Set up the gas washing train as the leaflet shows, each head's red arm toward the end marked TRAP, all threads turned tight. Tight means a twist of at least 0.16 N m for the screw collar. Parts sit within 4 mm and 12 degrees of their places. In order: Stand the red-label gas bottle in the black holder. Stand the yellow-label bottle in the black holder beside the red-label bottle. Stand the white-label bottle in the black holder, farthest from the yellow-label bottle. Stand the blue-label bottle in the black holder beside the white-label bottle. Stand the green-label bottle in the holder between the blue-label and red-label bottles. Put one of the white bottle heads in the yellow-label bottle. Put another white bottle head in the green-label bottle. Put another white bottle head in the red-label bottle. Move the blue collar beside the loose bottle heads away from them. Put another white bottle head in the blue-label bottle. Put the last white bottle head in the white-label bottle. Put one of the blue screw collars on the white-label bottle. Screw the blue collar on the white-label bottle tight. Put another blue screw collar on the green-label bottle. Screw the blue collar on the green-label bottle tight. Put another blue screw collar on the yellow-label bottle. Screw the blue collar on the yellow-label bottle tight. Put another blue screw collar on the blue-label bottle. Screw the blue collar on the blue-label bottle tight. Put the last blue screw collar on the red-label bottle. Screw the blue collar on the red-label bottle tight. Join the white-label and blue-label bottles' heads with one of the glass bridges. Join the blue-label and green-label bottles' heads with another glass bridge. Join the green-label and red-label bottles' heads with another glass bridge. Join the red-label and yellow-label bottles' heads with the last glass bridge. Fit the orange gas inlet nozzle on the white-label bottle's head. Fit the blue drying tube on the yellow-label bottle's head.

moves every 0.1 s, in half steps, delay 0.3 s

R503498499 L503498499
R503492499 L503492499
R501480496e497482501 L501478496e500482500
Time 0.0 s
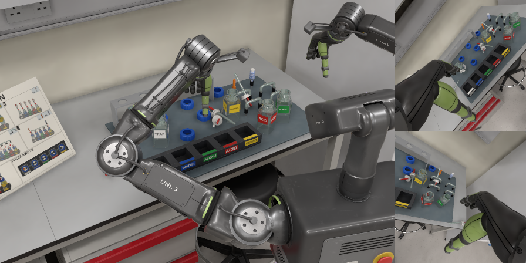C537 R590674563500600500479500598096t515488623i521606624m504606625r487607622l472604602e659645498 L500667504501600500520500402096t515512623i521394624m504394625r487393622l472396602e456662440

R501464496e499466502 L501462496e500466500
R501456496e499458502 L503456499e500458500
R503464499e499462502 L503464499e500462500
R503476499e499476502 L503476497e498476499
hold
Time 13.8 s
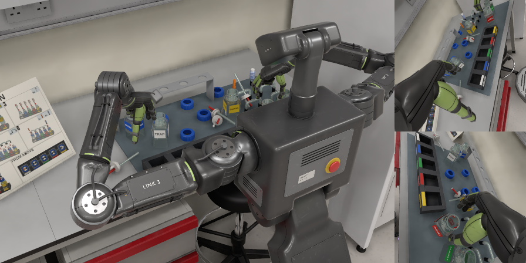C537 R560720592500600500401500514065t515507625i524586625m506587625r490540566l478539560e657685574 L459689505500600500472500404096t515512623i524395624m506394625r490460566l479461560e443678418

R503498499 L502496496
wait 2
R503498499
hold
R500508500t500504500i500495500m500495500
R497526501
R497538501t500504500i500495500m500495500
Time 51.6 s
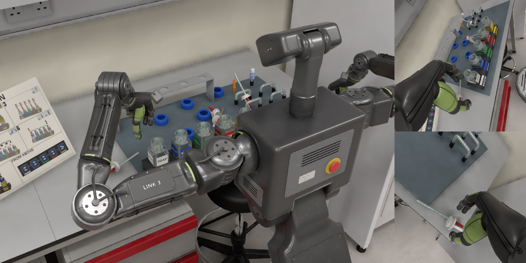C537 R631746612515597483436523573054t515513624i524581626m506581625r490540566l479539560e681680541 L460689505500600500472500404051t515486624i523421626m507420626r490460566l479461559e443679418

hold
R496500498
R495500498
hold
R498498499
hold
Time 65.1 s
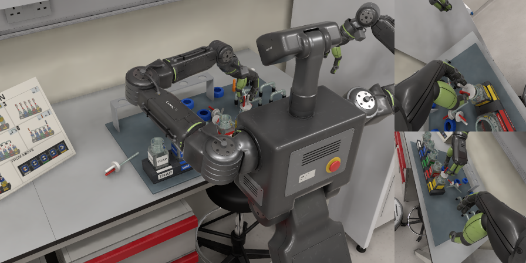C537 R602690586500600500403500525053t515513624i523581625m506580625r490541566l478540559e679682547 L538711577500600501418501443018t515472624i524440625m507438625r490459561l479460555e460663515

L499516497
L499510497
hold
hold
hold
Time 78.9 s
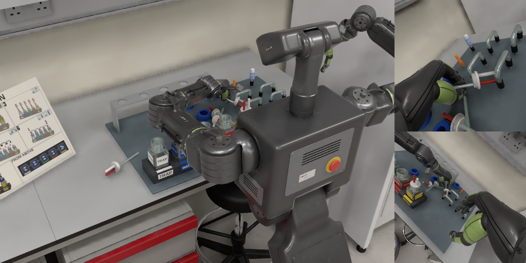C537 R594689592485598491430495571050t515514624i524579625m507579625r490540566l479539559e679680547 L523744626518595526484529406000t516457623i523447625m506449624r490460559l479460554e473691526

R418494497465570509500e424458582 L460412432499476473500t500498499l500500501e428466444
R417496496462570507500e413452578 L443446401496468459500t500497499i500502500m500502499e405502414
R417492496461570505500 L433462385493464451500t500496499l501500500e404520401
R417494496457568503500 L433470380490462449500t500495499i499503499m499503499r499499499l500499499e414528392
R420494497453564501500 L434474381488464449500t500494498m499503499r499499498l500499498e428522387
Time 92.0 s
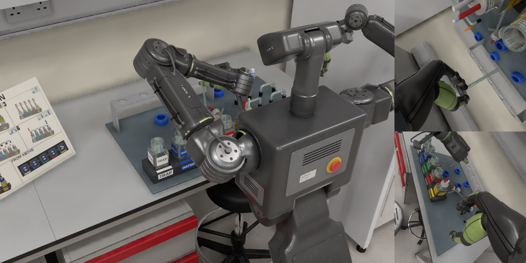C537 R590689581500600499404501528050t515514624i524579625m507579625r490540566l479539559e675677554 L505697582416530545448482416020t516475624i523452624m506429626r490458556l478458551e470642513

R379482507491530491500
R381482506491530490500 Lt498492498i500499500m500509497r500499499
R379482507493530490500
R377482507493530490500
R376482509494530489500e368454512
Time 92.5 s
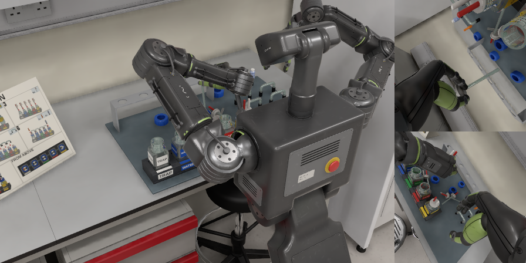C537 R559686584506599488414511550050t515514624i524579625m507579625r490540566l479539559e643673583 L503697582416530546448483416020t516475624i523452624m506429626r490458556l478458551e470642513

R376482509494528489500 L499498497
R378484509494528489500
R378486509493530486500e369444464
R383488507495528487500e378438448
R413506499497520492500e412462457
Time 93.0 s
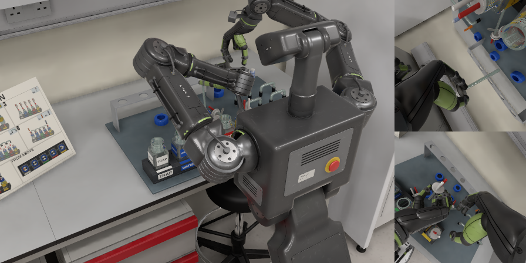C537 R526681586513597479433524570050t515514624i524579625m507579625r490540566l479539559e605662589 L504697582416530546448483416020t515476624i523451624m506429626r490457556l478458551e471641513

R452522494499514497500e451490476 L502496496
R482518496500508500500
hold
hold
hold
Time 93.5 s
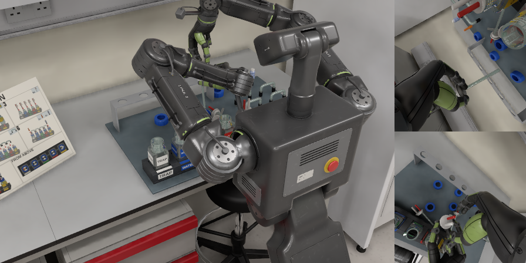C537 R500682586518594471453534581051t515514624i524579625m507579625r490540566l479539559e578651579 L503697582416530546448483416020t515476624i523451624m506429626r490457556l478458551e471641513

R506504496503490512500t500506500i500494500m500494500
R512510492504484521500t500512500i500488500m500488500
R516522489502488516500t500512500i500488500m500488500
R509530489t500511500i500488500m500488500
R504520491t500510500i500490500m500490500
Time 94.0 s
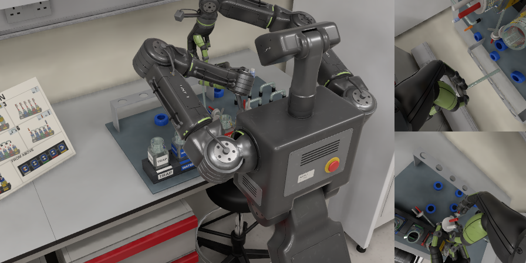C537 R500683586515595472450532581048t515515624i524578625m507578625r490540566l479539559e579652580 L504697582416530546448483416020t515476624i523451624m506429626r490457556l478458551e471641513

R500506496t500509500i500495500m500495500
Rt500500499i500499500m500499500
Rt500503498i499499499m499498498r500500499l500500499 Lm500508497
Rr500500497l500500498
R502498496502500501500t500506499i499496499m500496499l500500497
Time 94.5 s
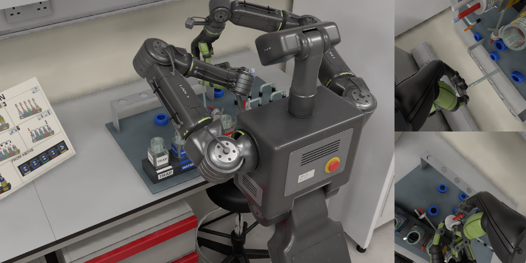C537 R501689585509596473444527578018t515529625i524562626m507562626r490540566l479539559e585656584 L504697582416530546448483416020t515476624i523451624m506429626r490457556l478458551e471641513

R501498498r500500497
R501498498r500501498l500501498
Lt500494499m500506498
Lt500498500m500502500
Lt500501500i500499500m500499500
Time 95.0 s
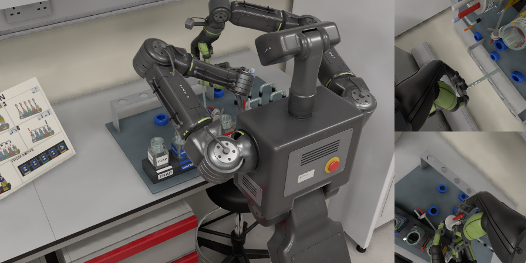C537 R501689585509596474444527578018t515529624i524562625m506561625r490540563l479539557e585656584 L504697582416530546448483416020t514476624i523451624m506429626r490457556l478458551e471641513

L501496498t500503500i500496500m500497500
Lt500505499i500494500m500495499
Lt500515500i503474502m500484499r500502504l500502504
Lt500511500i501470501m500488500l500501503
Lt500504500i500476500m500495500r500502507l501502506
Li499491499m500504500l501500503
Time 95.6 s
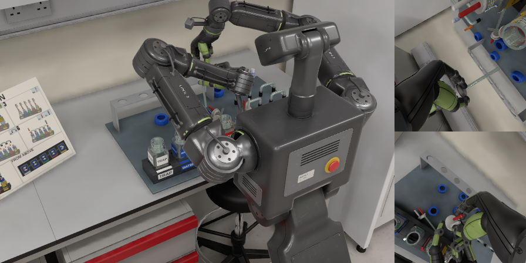C537 R501689585509596474444527578017t515529624i524562625m506560625r490541561l478540556e585656584 L504697582416530546448483416027t515479624i523448624m506426626r490457556l478458551e471641513

Lm500505500r500500504l500500503
L507496494i500501500r500500502l500500502
L530488481r500500502
L555478461501500498500r500500502
L546472435499498488500l500500501e512478492
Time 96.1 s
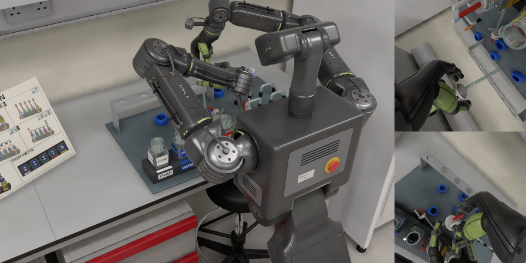C537 R501689585509596474444527578017t515529624i524562625m506560625r490541561l478540556e585656584 L504696582416530546448483416053t515487624i524419625m506418625r490460563l478460557e471641513

R503492497500498500500 L516470415494496473500e471480463
R500472491501494503500 L468478405490494458500e413498424
R497456483502484505500 L426484406487492450500l501501501
R497466468504464511500 L403490422486488448500
R498484455506444516500 L399492442484488447500
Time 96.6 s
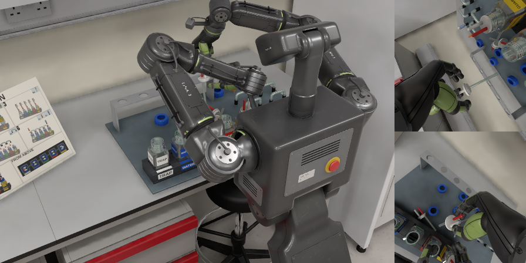C537 R502688585509596474443527578017t515529624i524562625m506560625r490541561l478540556e585656584 L513692569419539544447486416052t515487624i524420625m506419625r490459566l478460559e472637510

R504496451507436518500 L399490438483486449500
R508496451508434517500 L397490417483486449500
R507498449507434514500e515526511 L408490387482484451500e465586303
R504498447507432514500e508526508 L419490366482484453500e497588309
R504498447510430513500 L425490368480484452500e519590338
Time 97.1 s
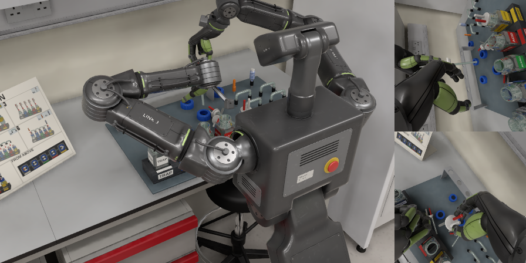C537 R501682577507598481416516552017t515529624i524562625m506560625r490541561l478540556e590658586 L489691548444577530452500412052t515487624i524420625m506419625r490460566l479461560e440650473

R505498450510430511500 L424492385478482451500
R506500452509430510500 L429496409477484457500
R504502456509432509500 L439498431478488466500
R505514465508448506500 L465498460485494480500
R504526476505466502500 L489498484
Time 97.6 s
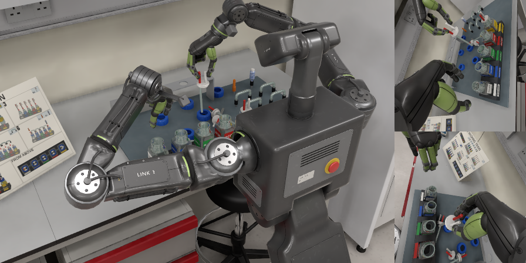C537 R501682563503600493401502490017t515529624i524562625m506560625r490541561l478540556e591665588 L467690515484598511467505406052t515487624i524420625m506420625r490460566l479461560e440674425

R505520485502482501500
R505506493500494500500
hold
hold
hold
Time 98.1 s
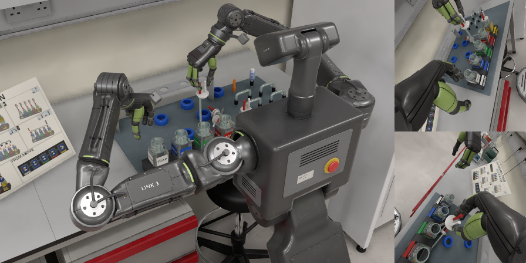C537 R502686555499600500413499450017t515529624i524562625m506560625r490541561l478540556e586671588 L459690505500600501472501404052t515487624i524420625m506420625r490460566l479461560e443680419

hold
R504498502
R505498502 L506498501
hold
hold
hold
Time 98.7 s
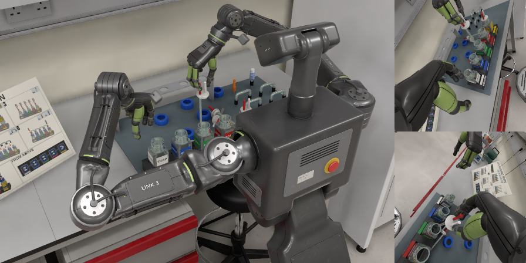C537 R502686555500600500413499450017t515529624i524562625m506560625r490541561l478540556e586671588 L459690505500600500472500404052t515487624i524420625m506420625r490460566l479461560e443679419

R511524500499494502500
R515552500498488504500
R513580501e525550509
R504592500
R499588497
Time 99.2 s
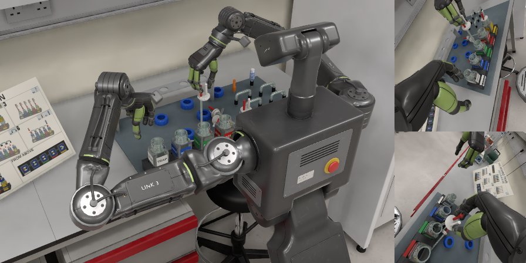C537 R503690555499600499415499447017t515529624i524562625m506560625r490541561l478540556e587673588 L459690505500600500472500404052t515487624i524420625m506420625r490460566l479461560e443679419

R499570497
R501538498
R503512497 L503496499
hold
hold
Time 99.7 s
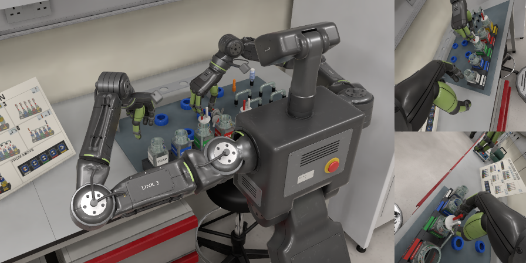C537 R503712555498600499416498446017t515529624i524562625m506560625r490541561l478540556e592687589 L459690505500600500472500404052t515487624i524420625m506420625r490460566l479461560e443679419

R500504500
R500510500499500502500
R501514498
R503514499
R503510499
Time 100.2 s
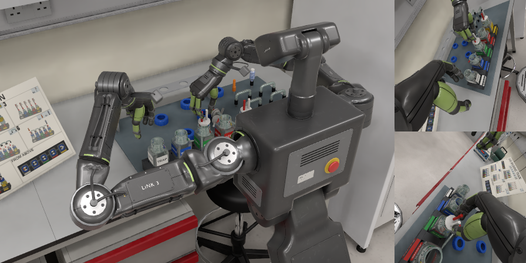C537 R503713555498600499416497446017t515529624i524562625m506560625r490541561l478540556e592688589 L459690505500600500472500404052t515487624i524420625m506420625r490460566l479461560e443679419

hold
hold
hold
R504496500t501504499i500498499m500499499 L510520531490488493500t500495500i500505500m500505500
Rt501500500i500503500m500504500r500500502l501500501 L517542566480476487500
Rt500494500i500509500m500510500r500499503l501499503 L522558593471470481500i500505500m500505500
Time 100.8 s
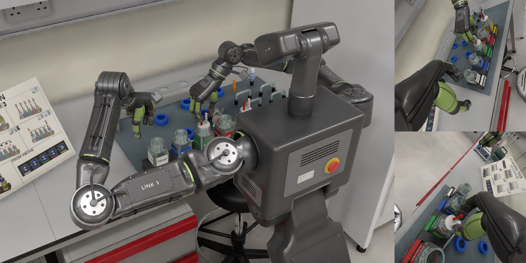C537 R502716555497600498416497446017t515529624i524562625m506560625r490541561l478540556e593690589 L459690505500600500472500404052t515487624i524420625m506420625r490460566l479461560e443679419

R502492501t500493500i500510500m500511500r500499504 L525566607466464478500t500496500i500505500m500505500e466452616
R503462499m500509500r500500502l500499503 L525572612462462481500m500505500e474452633
R511432500500502500500t500497500i500503500m500504500r500500502 L526572610461462485500t500496500i500503500
R549428508500512500500m500501500 L528574609460464487500t501500500i499500500m500501500
R591444521498522499500 L528574611459464488500t500495499i499503500m500503499r500500499l500500499
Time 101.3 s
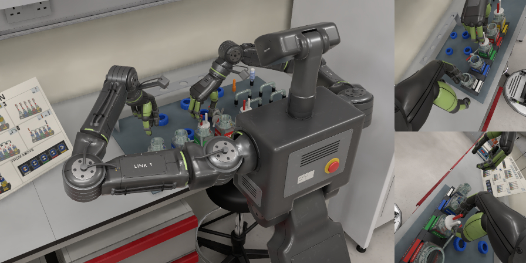C537 R502715555497600498416497446030t515524624i524569625m506569625r490540564l479539558e593690589 L464701523516597481492482402041t515482624i524426625m506426625r490460566l479461560e436670438

R617462532498530499500 L529572611456466491500t500498500i500501500m500500499r500501500l500499500
R625474534499532497500e625486499 L528572609455470493500t500497500i500501500m500502500r500500499l500500499e553516668
R616482529499530497500e620486490 L525570596459474495500t500501500m500499500r500500501l500500501e564528651
R601484525501526498500 L519564581464478497500t500501500e571540630
R597484523501526498500 L515566561472484499500m500499500e569550605
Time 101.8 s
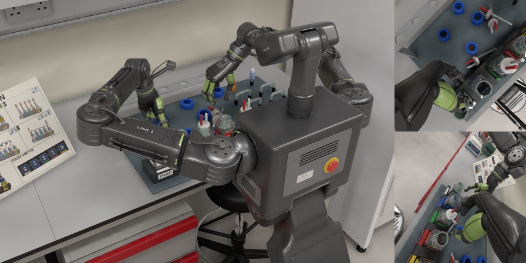C537 R518701560497600498409497459036t515522624i524572625m506573625r490540566l479539560e608683591 L470721552539580454517444419032t515477624i523430625m506431625r490460566l479461559e438666481

R608482528499528497500 L509574535486490498500e549552568
R620482531499532497500 L504568511494496499500
R624480531499532497500 L501536498
R626480532499532497500
R625480534501532498500 Ll500500499
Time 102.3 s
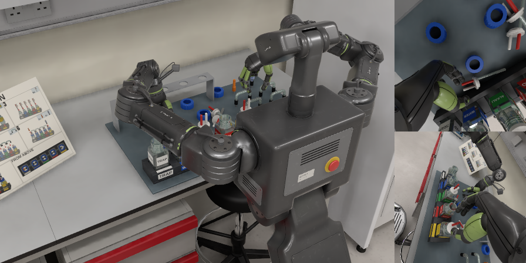C537 R548696569498600499401498485036t515522624i524572625m506573625r490540566l479539560e640680584 L476740572551561440527422444033t515477624i523430625m506430625r490460567l479461560e454676512

R617480532501532498500
R601482529499528497500
R574486522499520497500
R535492509
R508498501501502498500
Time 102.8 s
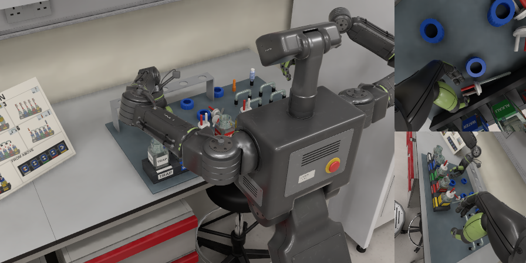C537 R582691578498600500401499516036t515522624i524572625m506573625r490540566l479539560e671678559 L476745572551561439527421444033t515477624i523430625m506430625r490460567l479461560e455679513

hold
hold
hold
hold
R497496492 L500496496
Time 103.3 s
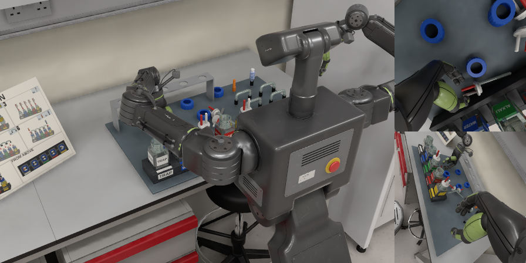C537 R592690581499600499403500525036t515522624i524572625m506573625r490540566l479539560e677677550 L476745572551561439527421444033t515477624i523430625m506430625r490460567l479461559e455679513

L498496495
hold
hold
L500500496
L507510488501500498500
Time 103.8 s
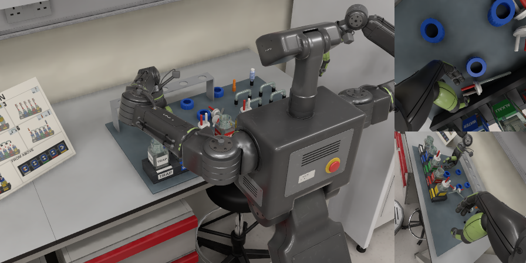C537 R592690581500600500403500524036t515522624i524572625m506573625r490540566l479539560e677677551 L476744572551561439527422444033t515477624i523430625m506430625r490460567l479461559e455679513

L513520480502502496500
L516522474
L515520476
L509512484
L505508489m500496501
Lm500495502
